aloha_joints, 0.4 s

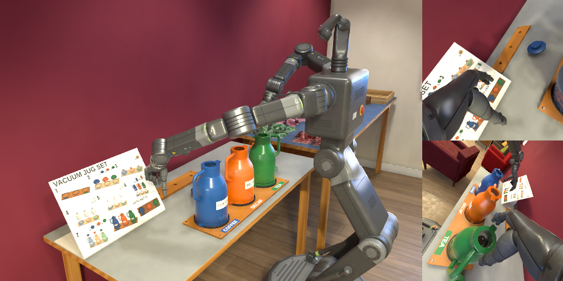R joints 112 28 -118 123 85 -30 19, 323 18 286, 0 -1 -100, 20 98 -1, 92, tips 15 -7 124, 24 101 125, 6 100 125, -10 40 66, -21 39 59. L joints 81 68 -109 51 145 -48 -73, 485 572 164, 0 0 -100, -86 51 0, 92, tips 15 6 125, 23 -101 125, 6 -100 125, -10 -41 66, -21 -39 59. Torso joints 364. Base. Camera -452 1506 811, 56 -76 -33, -81 -58 -2
[1.416, 1.193, -1.910, 0.884, 2.527, -0.842, -1.266, 0.96, 0.015, 0.006, 0.125, 0.023, -0.101, 0.125, 0.006, -0.100, 0.125, -0.010, -0.041, 0.066, -0.021, -0.039, 0.059, 1.960, 0.493, -2.066, 2.155, 1.482, -0.520, 0.336, 0.96, 0.015, -0.007, 0.124, 0.024, 0.101, 0.125, 0.006, 0.100, 0.125, -0.010, 0.040, 0.066, -0.021, 0.039, 0.059, 0.364, 0.000, 0.000, 0.000]

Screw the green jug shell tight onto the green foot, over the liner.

[1.426, 1.197, -1.912, 0.890, 2.519, -0.844, -1.259, 0.96, 0.015, 0.007, 0.124, 0.023, -0.100, 0.126, 0.006, -0.101, 0.125, -0.010, -0.041, 0.065, -0.021, -0.040, 0.059, 1.672, 0.533, -1.765, 1.970, 1.922, -0.828, -0.559, 0.96, 0.015, -0.007, 0.124, 0.024, 0.101, 0.125, 0.006, 0.101, 0.125, -0.010, 0.040, 0.066, -0.021, 0.039, 0.059, 0.361, 0.000, 0.000, 0.000]
